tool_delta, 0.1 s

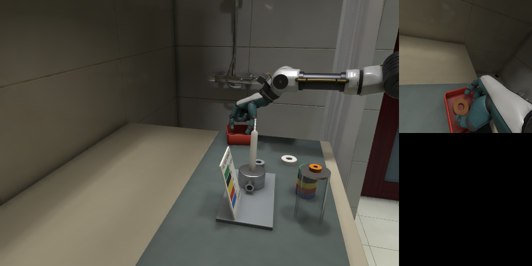R 137 355 942, -26 93 -26, -71 0 70, 33, tips 15 14 124, 15 79 125, 6 44 67, -10 42 60, -22 39 54. Base. Camera 410, 0 37 93, 100 1 0

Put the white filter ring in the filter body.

R520487477501500498499t500499500i500499500m500500506r500498504l500500502 B500500500
